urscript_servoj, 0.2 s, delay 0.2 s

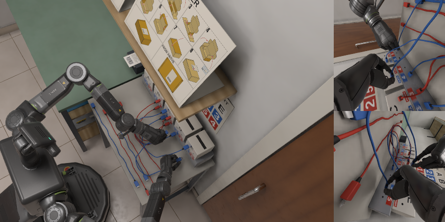R joints 114 58 -125 103 51 -2 -27, 624 -222 54, 85 -2 -53, 2 100 0, 6, tips 15 31 125, 16 59 127, 7 45 63, -10 43 56, -22 42 51. L joints 116 14 -109 95 39 -36 12, 616 -90 135, 82 5 -56, -5 100 1, 5, tips 15 -32 124, 16 -60 126, 7 -45 63, -10 -43 56, -22 -42 51. Torso joints 183. Base. Camera 269 -489 1544, 27 32 -91, 86 -50 8
servoj([1.9939, 1.0078, -2.1820, 1.7918, 0.8921, -0.0382, -0.4650]) # right
rq_move(240) # right
set_thumb([0.015, 0.031, 0.125]) # right
set_index([0.016, 0.059, 0.127]) # right
set_middle([0.007, 0.045, 0.063]) # right
set_ring([-0.010, 0.043, 0.056]) # right
set_little([-0.022, 0.042, 0.051]) # right
servoj([2.0167, 0.2530, -1.9060, 1.6659, 0.6770, -0.6269, 0.2091]) # left
rq_move(241) # left
set_thumb([0.015, -0.032, 0.124]) # left
set_index([0.016, -0.060, 0.126]) # left
set_middle([0.007, -0.045, 0.063]) # left
set_ring([-0.010, -0.043, 0.056]) # left
set_little([-0.022, -0.042, 0.051]) # left
set_torso([0.183])
set_base([0.000, 0.000, 0.0000])

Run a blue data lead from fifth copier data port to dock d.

servoj([1.8828, 0.9217, -2.0895, 1.6780, 0.8602, -0.0126, -0.4613]) # right
rq_move(255) # right
set_thumb([0.016, 0.045, 0.122]) # right
set_index([0.018, 0.046, 0.122]) # right
set_middle([0.006, 0.045, 0.063]) # right
servoj([2.0088, 0.2226, -1.9601, 1.5004, 0.7610, -0.4373, 0.0929]) # left
rq_move(255) # left
set_thumb([0.017, -0.043, 0.121]) # left
set_index([0.018, -0.048, 0.122]) # left
set_middle([0.007, -0.045, 0.062]) # left
